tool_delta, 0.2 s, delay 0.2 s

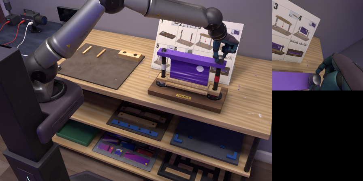R 323 608 953, 0 100 0, 81 0 59, 19, tips 14 23 125, 15 69 125, 7 45 69, -10 42 62, -22 41 55. Base. Camera 847, -3 63 78, 100 4 0

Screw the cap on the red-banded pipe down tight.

R500500501500500500488t483509500i517492499m500500499r500500500l500500500 B500500500
